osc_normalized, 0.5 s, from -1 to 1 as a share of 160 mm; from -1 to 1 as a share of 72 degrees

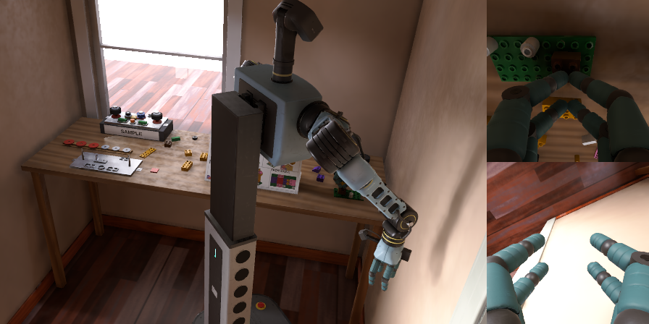R 119 -502 1001, 0 0 -100, 89 45 0, 46, tips 18 -31 131, 19 31 131, -19 31 131, -19 -31 131. L 503 118 850, 12 15 -98, -79 61 0, 0, tips 18 8 131, 19 -7 132, -19 -7 132, -19 7 132. Base. Camera -702 -1124 1904, 42 75 -50, 88 -47 5

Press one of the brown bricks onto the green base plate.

[-0.002, -0.001, 0.000, 0.000, 0.000, 0.000, 0.17, 0.000, 0.000, 0.000, 0.000, 0.000, 0.000, 0.000, 0.000, 0.000, 0.000, 0.000, 0.000, -0.003, -0.001, -0.067, 0.000, 0.000, 0.000, 1.00, 0.006, -0.037, -0.020, 0.000, 0.065, -0.037, 0.000, 0.070, -0.037, 0.000, -0.069, -0.037, 0.000, 0.000, 0.000]
